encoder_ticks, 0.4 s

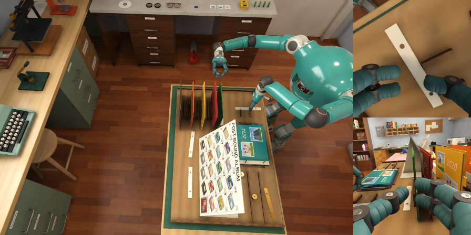R joints 47 61 0 89 -41 57 -162, 594 -246 938, 38 92 0, 92 -38 -1, 7, tips 0 -13 145, 12 12 146, -12 11 146. L joints 134 42 -92 100 -73 77 121, 462 -15 854, 0 0 -100, 80 60 -1, 25, tips 0 22 130, 12 -21 131, -12 -21 131. Torso joints 346. Base. Camera 1150 496 2002, -16 -45 -88, -94 34 0
2578,2746,2049,3057,1585,2698,209,7,0,-13,145,12,12,146,-12,11,146,3573,2523,1003,3184,1212,2925,3419,25,0,22,130,12,-21,131,-12,-21,131,346,0,0,2048

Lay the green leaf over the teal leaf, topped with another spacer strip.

2578,2746,2049,3056,1585,2698,208,7,0,-13,145,12,12,147,-12,12,146,3537,2516,1046,3162,1187,2958,3007,25,0,22,130,12,-21,131,-12,-21,131,346,0,0,2048
